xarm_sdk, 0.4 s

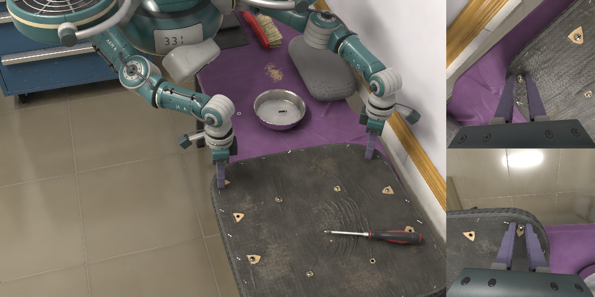R 420 33 83, 5 2 -100, -98 17 -4, 18. L 425 433 83, 5 3 -100, 81 -58 2, 18. Camera 1253 -187 1170, -64 17 -75, 25 97 1
right.set_servo_cartesian([420.0, 33.2, 83.0, -177.6, 1.5, -99.7])
right.set_gripper_position(191)
left.set_servo_cartesian([424.9, 432.8, 82.8, 178.7, -2.9, 54.4])
left.set_gripper_position(192)

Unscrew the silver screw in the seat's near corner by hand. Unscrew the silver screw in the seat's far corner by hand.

right.set_servo_cartesian([419.5, 37.1, 81.8, -180.5, 3.0, -155.2])
right.set_gripper_position(194)
left.set_servo_cartesian([424.3, 435.3, 82.5, 181.7, -3.0, -1.2])
left.set_gripper_position(199)
